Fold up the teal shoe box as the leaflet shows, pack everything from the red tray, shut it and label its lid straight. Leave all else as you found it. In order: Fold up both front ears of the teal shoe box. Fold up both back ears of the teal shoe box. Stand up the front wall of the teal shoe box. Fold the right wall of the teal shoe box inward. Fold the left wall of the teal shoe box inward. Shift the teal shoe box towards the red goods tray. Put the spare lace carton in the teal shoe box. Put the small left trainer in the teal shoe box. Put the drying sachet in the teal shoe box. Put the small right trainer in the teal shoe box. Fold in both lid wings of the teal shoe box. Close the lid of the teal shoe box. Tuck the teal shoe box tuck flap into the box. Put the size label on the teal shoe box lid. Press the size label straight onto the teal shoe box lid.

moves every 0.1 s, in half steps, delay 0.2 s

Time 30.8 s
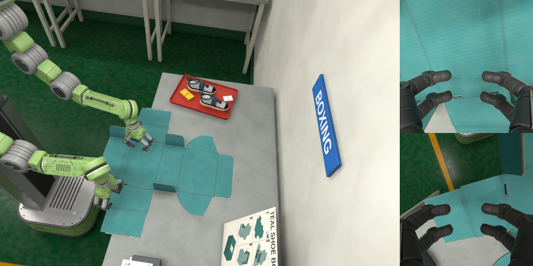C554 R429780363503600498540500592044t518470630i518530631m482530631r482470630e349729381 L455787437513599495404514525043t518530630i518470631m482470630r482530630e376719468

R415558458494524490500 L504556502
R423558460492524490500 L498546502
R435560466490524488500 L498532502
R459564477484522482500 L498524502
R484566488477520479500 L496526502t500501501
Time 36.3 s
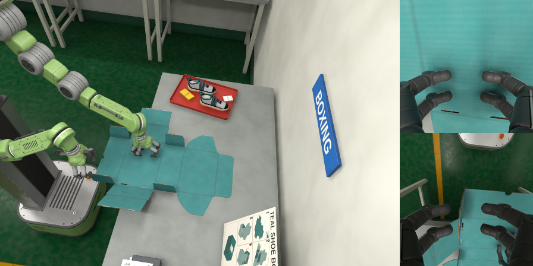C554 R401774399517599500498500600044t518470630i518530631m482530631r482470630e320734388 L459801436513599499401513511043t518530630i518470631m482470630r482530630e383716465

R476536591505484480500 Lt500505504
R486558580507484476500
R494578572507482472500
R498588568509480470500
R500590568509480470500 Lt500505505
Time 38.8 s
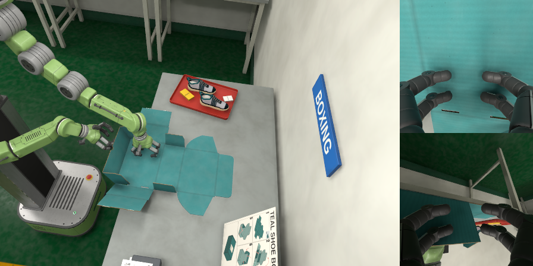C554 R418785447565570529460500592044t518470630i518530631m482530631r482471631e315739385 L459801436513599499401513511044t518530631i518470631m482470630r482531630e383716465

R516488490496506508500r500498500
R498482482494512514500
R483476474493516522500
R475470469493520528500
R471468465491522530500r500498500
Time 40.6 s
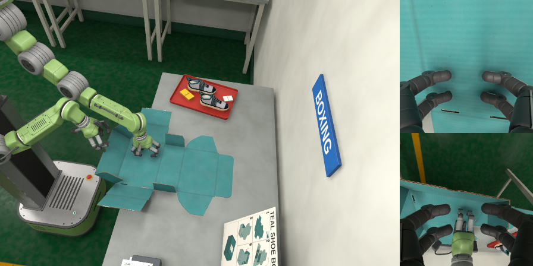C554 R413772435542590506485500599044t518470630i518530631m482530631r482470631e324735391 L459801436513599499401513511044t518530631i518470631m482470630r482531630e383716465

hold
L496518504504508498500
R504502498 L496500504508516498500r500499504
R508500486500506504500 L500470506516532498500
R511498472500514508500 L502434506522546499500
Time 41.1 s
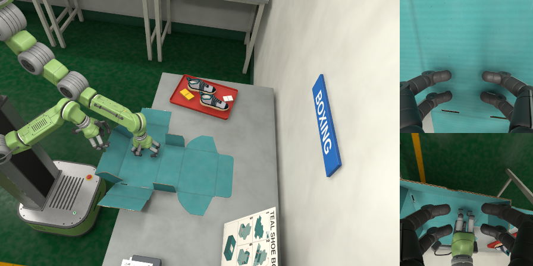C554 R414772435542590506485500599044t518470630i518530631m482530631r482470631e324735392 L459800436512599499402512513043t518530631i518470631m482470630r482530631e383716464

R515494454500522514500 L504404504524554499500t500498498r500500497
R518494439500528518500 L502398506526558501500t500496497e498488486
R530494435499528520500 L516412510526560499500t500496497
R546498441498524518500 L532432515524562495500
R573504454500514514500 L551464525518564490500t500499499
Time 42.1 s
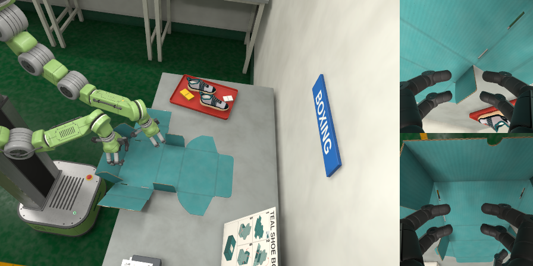C554 R437773413520598498511500599044t518470630i518530631m482530631r482470631e351727396 L475775444532594512458502591044t518530631i518470631m482470630r482530631e383715465

R549574521498500494500 L555512529506552484500
R533588525498500490500 L539526519504538488500
R515592520 L520544509500522494500
R502580510 L504554504
R498560502 L496550500
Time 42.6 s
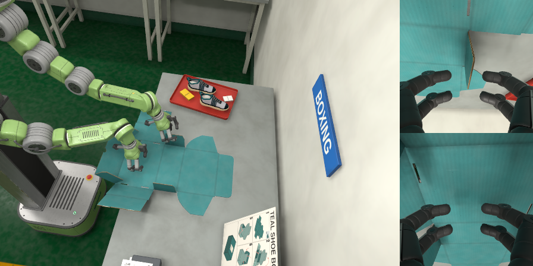C554 R456791415521598497512500599044t518470630i518530631m482530631r482470631e367722400 L493779452547588496510500600044t518530631i518470631m482470630r482530631e389714472

R496538500 L496534498
R496526500 L496516498
R492530498
R492530498i500501503
Rt500501503i500502504
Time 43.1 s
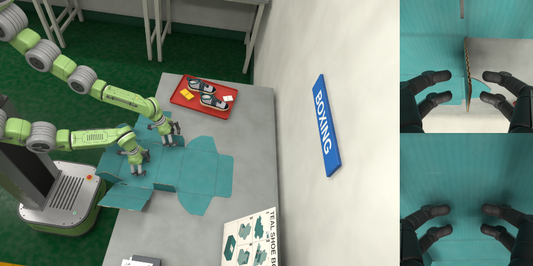C554 R456801416523597497511500599044t518470629i518529628m482530631r482470631e369722400 L493788452547588494511500599044t518530631i518470631m482470630r482530631e391713472

hold
Rt500501504i500502505
hold
Rt500501505i500503506
L502502500
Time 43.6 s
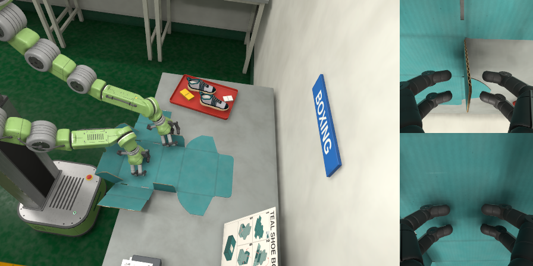C554 R456801416522598497511500599044t518470629i518529628m482530631r482470631e370721400 L493788452547588494511500599044t518530631i518470631m482470630r482530631e391713472

Rt500501505i500503506 L506504500
Ri500503506
Rt500501505i500503506
Rt500500505i500503506
Ri500503507
Ri500504506 Lm500507504r500493504
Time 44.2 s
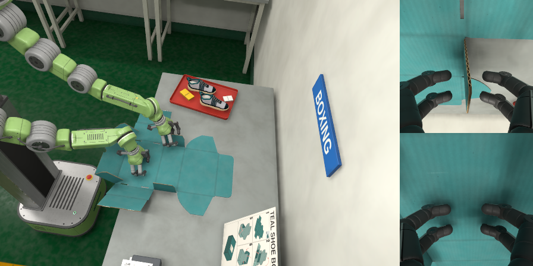C554 R456800416522598498511500599043t519471630i518530630m482530631r482470631e370721400 L493788452547588494511500599044t518530631i518470631m482470630r482530631e392712472

Ri500504506
Lm500510500r500489499
Lm500513497r500487496
Ri500505506 Lm500513496r500487495
Lm500512497r500489497
Rt499499504 Lm500511497r500489497
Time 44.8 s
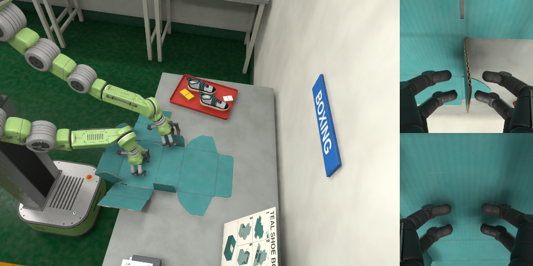C554 R456800416522598498511500599043t519470631i518529630m482530631r482470631e370721400 L493788452547588494511500599044t518530631i518470631m482480632r482519632e392712472

Lm500511496r500490497
Ri500506506 Lm500511496r500490496
Lm500511495r500489496
Lr500489495
Lm500511494
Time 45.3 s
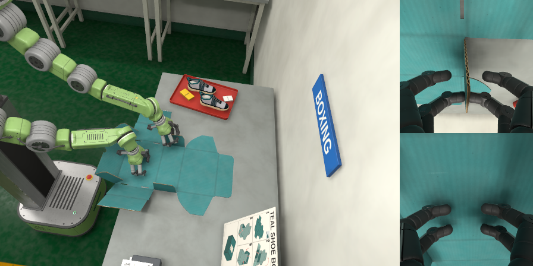C554 R456800416522598498511500599043t518471631i518529630m482530631r482470631e370721400 L493788452547588494511500599044t518530631i518470631m482493630r482507630e392712472

Ri500507506
Rt500498504 L498500498502500502500
L490494498502500506500
Rt501498505 L476484499502500512500
Ri500508507 L462476499502500518500
L450474501503500522500
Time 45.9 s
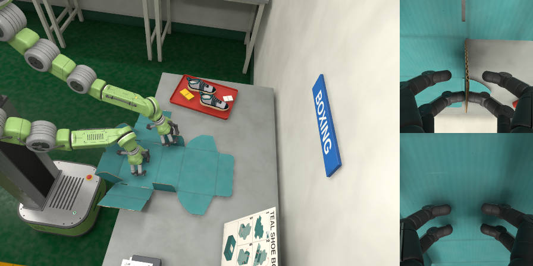C554 R456800416522598498511500599043t518471631i518529630m482530631r482470631e370721400 L491786452544590495511500599044t518530631i518470631m482493631r482507630e391713472

L444478503503500522500
Rt500497504 L442486506503500522500
Ri500509506 L440492508503500524500
L440500508503500524500
L442510508503500524500
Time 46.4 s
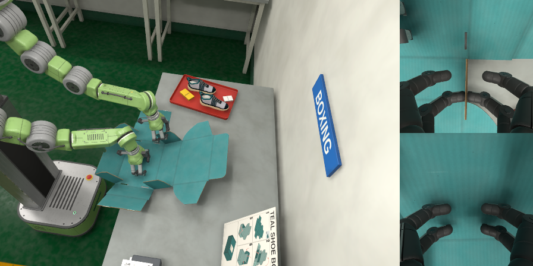C554 R457800416522598498511500599043t519471631i518529630m482530631r482470631e370721400 L476781453526597497511500599044t518530631i518470631m482493630r482507631e385715473

Rt499497504 L444516505503500524500
Ri500510506 L450524505503502524500
L458526505503502522500
Rt500497503 L468524505502500516500
R490528500 L480520503502500510500
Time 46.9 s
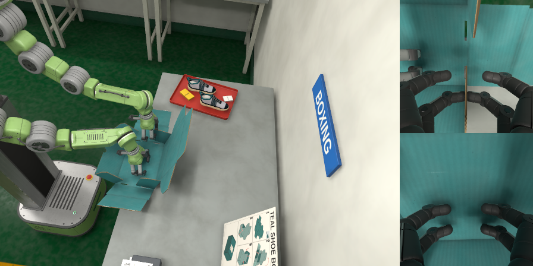C554 R457800416522598498511499599043t518471631i518529630m482530631r482470631e370721400 L461785454506600499512500599044t518530631i518470631m482493630r482507630e383716473

R488514500t500496503i500511506 L492512500500500506500
R486488498498500496500
R480452501 L500502500
R480416503498500494500t500500499i500507502
R482396500498500494500t500502498i500494497
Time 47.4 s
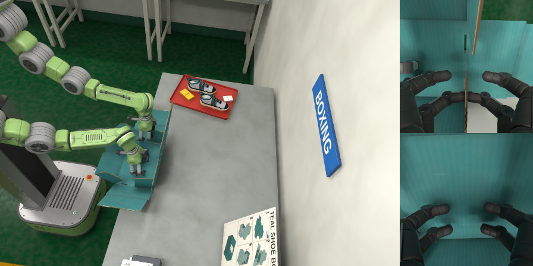C554 R455798416522597498511500599053t518467633i518536635m482530631r482470631e368723400 L459787455502600500511500599044t518530631i518470631m482493630r482507630e383716473

R472402503500498494500t500503497i500491495
R456422511500494492500
R433448522500490490500
R411474532500486486500i500498499
R397490537500482484500
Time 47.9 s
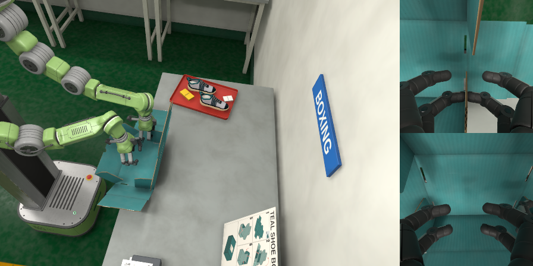C554 R448775417529596498509499600045t518470630i518531632m482530631r482470631e357725398 L459787455501600500512500599044t518530631i518470631m482493630r482507630e383716473

R393496539500480482500
R393496539502480482500
R393498539502482482500
R395498539502482482500
R401496537502482484500
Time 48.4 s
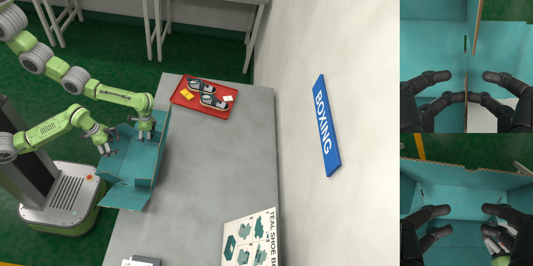C554 R422772427543590504493499600044t518470630i518530631m482530631r482470631e330733393 L459787455501600500512500599044t518530631i518470631m482493630r482507630e383716473

R415496530502484486500
R439498522500490490500
R464500511500494494500
hold
R496500502
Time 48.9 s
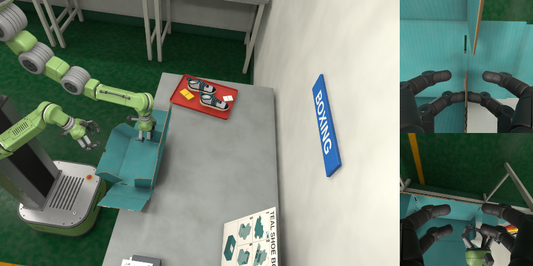C554 R402771434554584510481501598044t518470630i518530631m482530631r482470631e310734381 L459787455501600500511500599044t518530631i518470631m482493630r482507630e383716473

hold
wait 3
R496498500
R494498502
hold
hold
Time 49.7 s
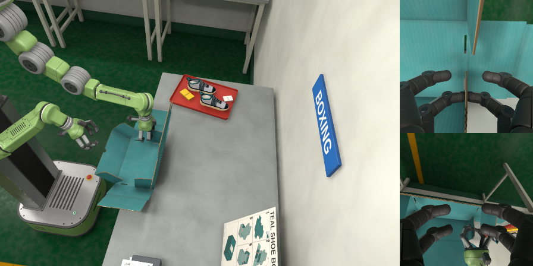C554 R400771435554584511480500598044t518470630i518530631m482530631r482470631e309734380 L459787455501600500511500599044t518530631i518470631m482493630r482507630e383716473

R498502500
R496510508502498498500 L498504500
R495522522502494496500 L496506500
R491540542502490490500 L496506500
R488558560504486486500
R486570570506484484500
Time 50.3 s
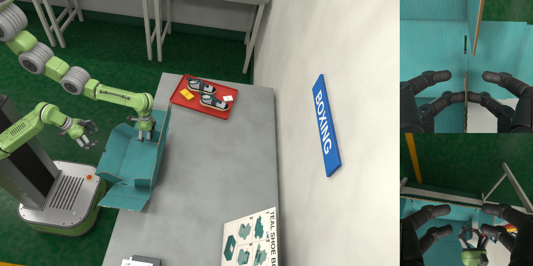C554 R400774438555582513477500597044t518470630i518530631m482530631r482470631e309734379 L458787455502600500511500599044t518530631i518470631m482493630r482507630e383716473

R486574574506482484500
R486574576506482484500
R490572572506482484500
R515558556506488490500
R541536535504494496500
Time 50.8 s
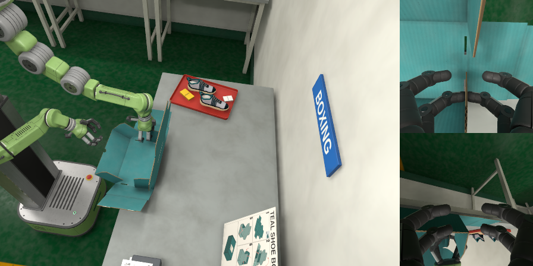C554 R397791455563574523465501594044t518470630i518530631m482530631r482470631e312737379 L458788455502600500511500599044t518530631i518470631m482493630r482507630e383716473

R553508521
R548486509
R542462501
R538450497
R544450495
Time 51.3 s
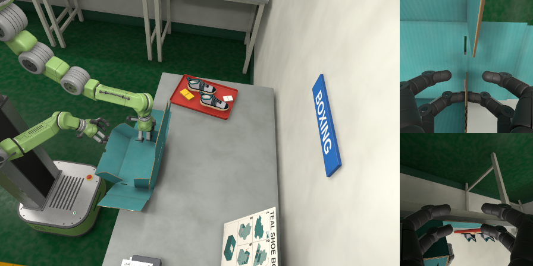C554 R406798464565571528460500592044t518470630i518530631m482530631r482470631e318739387 L458788455502600500511500599044t518530631i518470631m482493630r482507630e383716473

R550458495
R554472495
R552486495
R544496495
R532502495
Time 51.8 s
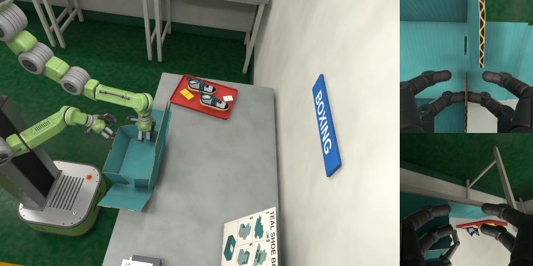C554 R418787463565571529460500592044t518470630i518530631m482530631r482470631e323738392 L458788455502600500511500599044t518530631i518470631m482493630r482507630e383716473

R516504496 L498500500
hold
R500502500
Rr500498501
Lt500504508i500507504
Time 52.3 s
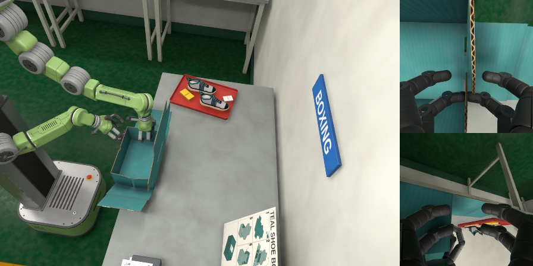C554 R426787462565570528460500592044t518470630i518530631m482530631r482471630e326737395 L458788455502600500511500599044t518530631i518470631m482493630r482507630e383717473

Rr500498501 Lt500486505
Rr500498501 Lt500489508i500507504
Lt500484504i500508503
Rr500498501 Lt500483501i500509501
Lt500481498i500510500
Lt500484498i500511498
